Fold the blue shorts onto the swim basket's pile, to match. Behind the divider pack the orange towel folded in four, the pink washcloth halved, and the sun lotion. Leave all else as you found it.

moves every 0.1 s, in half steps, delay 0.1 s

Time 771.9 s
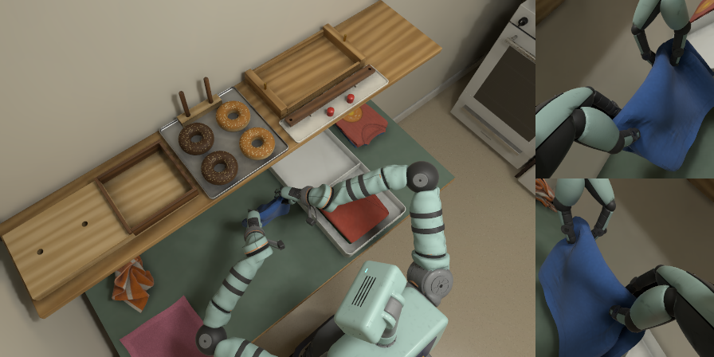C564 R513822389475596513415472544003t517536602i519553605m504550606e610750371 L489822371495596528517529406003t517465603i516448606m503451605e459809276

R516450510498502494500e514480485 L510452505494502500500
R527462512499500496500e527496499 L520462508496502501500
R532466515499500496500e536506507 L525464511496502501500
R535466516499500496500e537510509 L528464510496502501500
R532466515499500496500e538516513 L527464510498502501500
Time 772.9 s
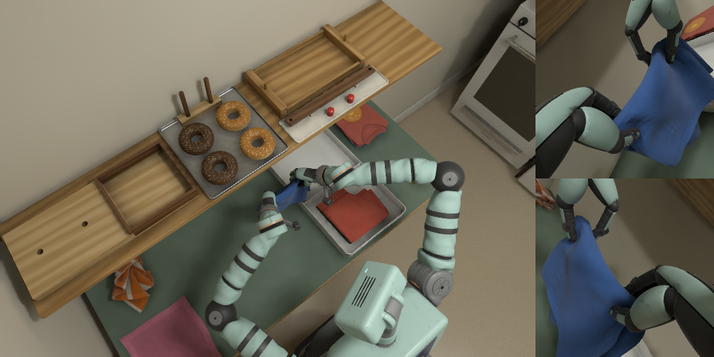C564 R529806398481598510414478546003t517536602i519553605m504549606e632755373 L505806380498597522511522403003t517465603i515449606m503451605e469796292

R563494532499502498500e545522502 L555494526500506500500
R561494530499504498500 L553492527500504500500
R561494530 L553492527503504501500
R561492530501502496500 L553494527503506501500
R561492532501502496500 L553494527503506501500
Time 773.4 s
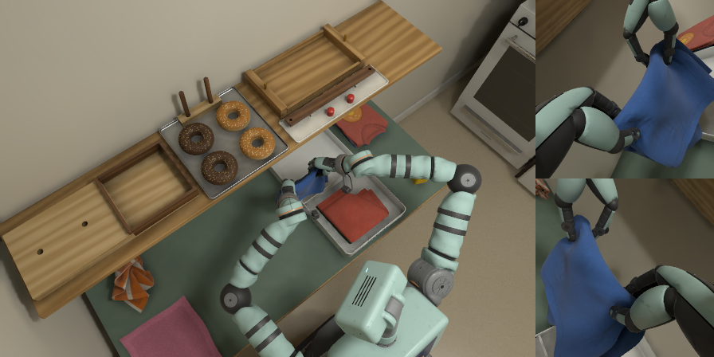C564 R543805406482598509414480547003t517536602i519553605m504549606e643759373 L519805388498597523507523403003t517465603i515448606m503451605e478795301

R561494532 L553494527502504499500
R561494530499504498500 L555492526500504500500
R561492530499504496500 L555492526501506502500
R561492530 L553492527503506501500
R557494527501502497500 L550494524502504499500
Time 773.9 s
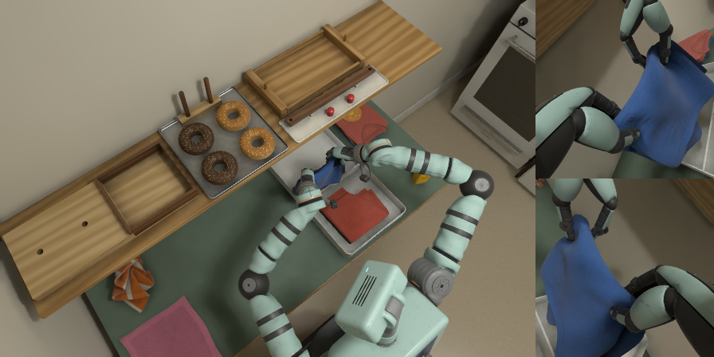C564 R560804416484598508415482549003t517536602i519553605m504549606e656767371 L536805398500597523501523403003t517465603i515448606m503451605e494792311

R545496523 L538496519
R533496517 L527496512503502501500
R528496514 L521498508
R527496512 L520498508500502500500
R530498513 L520498510500502500500
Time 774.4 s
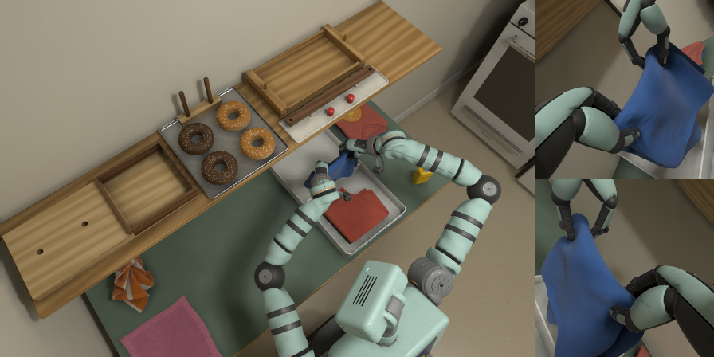C564 R570804421485598509415483550003t517536602i519553605m504549606e660770370 L546805403500597524499524403003t517465603i515448606m503451605e502791314

R527498512 L520498508
R517498507 L509496503
hold
hold
L496496493
